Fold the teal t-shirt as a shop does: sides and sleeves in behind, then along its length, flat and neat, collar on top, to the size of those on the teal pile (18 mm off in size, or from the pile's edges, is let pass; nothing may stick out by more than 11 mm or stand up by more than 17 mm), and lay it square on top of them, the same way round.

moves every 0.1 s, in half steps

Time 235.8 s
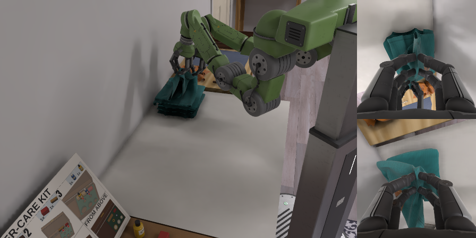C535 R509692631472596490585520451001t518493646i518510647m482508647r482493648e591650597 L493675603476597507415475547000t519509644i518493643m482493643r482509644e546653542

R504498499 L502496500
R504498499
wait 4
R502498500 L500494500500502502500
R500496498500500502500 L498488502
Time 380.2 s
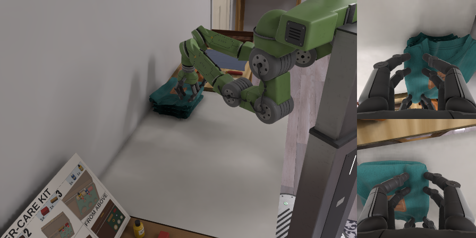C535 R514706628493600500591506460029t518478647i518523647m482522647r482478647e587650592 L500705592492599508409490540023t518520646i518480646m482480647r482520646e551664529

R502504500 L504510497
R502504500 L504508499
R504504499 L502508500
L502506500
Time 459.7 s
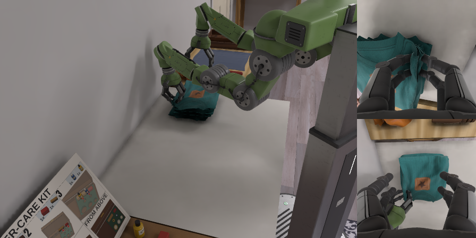C535 R516679626489599500595511471098t518443647i518557647m482557646r482443647e588642593 L486711596515599495405516528009t518515643i518489642m482487643r482512642e531656544

L504500499500500498500t500502502i500497503m500499502r500502502
Lt500506503i500492504m500494503r500507503
L504502497500500498500t500508503i500488504m500490503r500510503
L504502497498500498500t500505502i500490503m500491503r500508503
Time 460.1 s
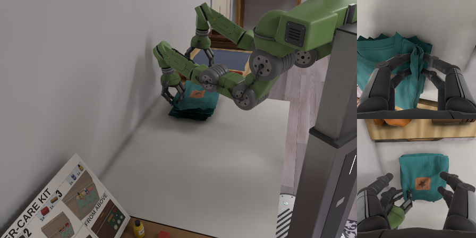C535 R516679626489599500595510471098t518443647i518557647m482557646r482443647e588642593 L486711596517598495406517528022t518521646i518483645m482483645r482519645e530655544

L504502499497500496500i500491503m500492503
L506502499t500498500i500497502m500497502r500500501
L506500497500500498500t500494498i500507498m500506498r500491497
L506502497500500498500t500486495i500520493m500518493r500480492
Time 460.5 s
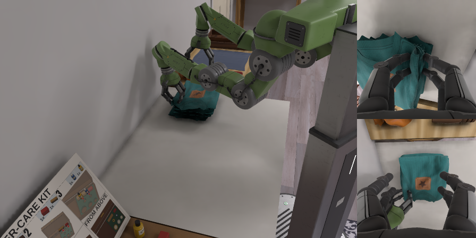C535 R516679626489599500595511471098t518443647i518557647m482557646r482443647e588642593 L486711596519598495406520528021t518519646i518482645m482483645r482518645e530654545

L504502497500500498500t500479491i500530486m500529487r500470486
L502500498498500498500t500478490i500531484m500530485r500470485
L502500498498500498500t500484493i500523488m500525488r500476488
L502500500500500498500t500486494i500520490m500522490r500478490
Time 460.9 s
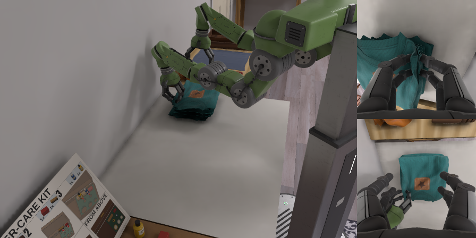C535 R516679627489599500595511471098t518443647i518557647m482557646r482443647e588642593 L486711596520598494406521528003t518510643i518491643m482490643r482510643e529653546

L504500497499500496500t500488495i500519491m500521491r500480491
L504500497t500487495m500521490r500479490
L502500498500500498500
L502500498500500498500i500519491m500520490r500480490
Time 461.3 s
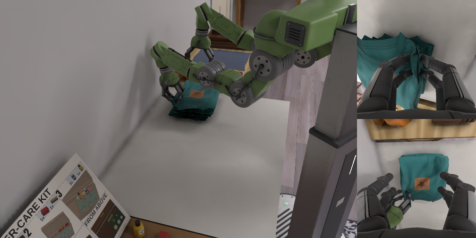C535 R516679626489599500595511471098t518443647i518557647m482557646r482443647e588642593 L486710596522597494407523528003t518510644i518491644m482490644r482511644e528652546

Lt500489495i500517492m500519492r500482492
Lt500491497i500515494m500516494r500484494
Lt500493497i500512495m500513495r500487495
Lt500494498i500510496m500511496r500489496
Lt500496498i500507497m500508497r500491497
Lt500498500i500504499m500505499r500494499
Lt500499500i500502500m500503499r500497499
Lt500500501i500500501m500502500r500498500
Lt500499500
L504502497498500498500t501500500i500500501m500501500r500499500
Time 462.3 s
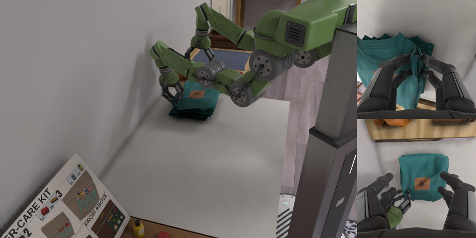C535 R516679626489599500595511471098t518443647i518557647m482557646r482443647e588642593 L486710596523597494407524528007t518512646i518490645m482489645r482512646e527652546

L504500497497500496500t500502500i500497500m500498500r500502500
L502500498t500504501i500494501m500495501r500504501
L500498498t500502501i500496501m500496501r500502501
L502496500t500506500i500492501m500492501r500506500
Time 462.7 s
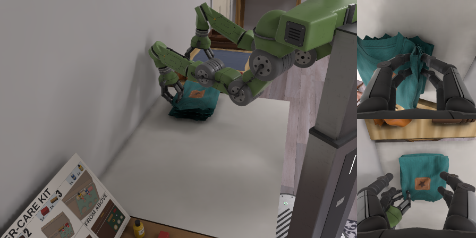C535 R516679627489599500595510471098t518443647i518557647m482557646r482443647e588642593 L486710596524597493407526527014t518516647i518486646m482486646r482516647e526650547

L502494500501500504500t500503500i500495501m500495501r500502500
L502494500501500508500t500506500i500490501m500490501r500506500
L502494500503500508500t500501500i500497500m500496500r500502500
L500494500503500508500t500506500i500494500m500494500r500506500
